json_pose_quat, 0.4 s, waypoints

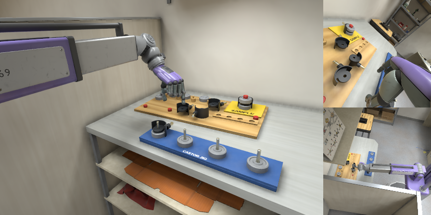R 749 -36 108, -1 0 -100, -3 -100 0, 42, tips 15 6 122, 15 89 122, 7 36 86, -8 31 79, -18 33 70. Base. Camera 167 -401 365, 74 55 -39, 57 -82 -7
{"arm": {"position": [0.749, -0.036, 0.108], "rotation": [0.000, -1.000, 0.015, 0.005], "gripper": 0.042, "thumb": [0.015, 0.006, 0.122], "index": [0.015, 0.089, 0.122], "middle": [0.007, 0.036, 0.086], "ring": [-0.008, 0.031, 0.079], "little": [-0.018, 0.033, 0.070]}, "base": [0.000, 0.000, 0.000]}

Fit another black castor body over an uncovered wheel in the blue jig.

{"arm": {"position": [0.836, -0.029, 0.085], "rotation": [0.001, -1.000, 0.019, 0.000], "thumb": [0.015, 0.005, 0.121], "index": [0.015, 0.090, 0.122], "ring": [-0.008, 0.031, 0.078], "little": [-0.017, 0.033, 0.070]}}
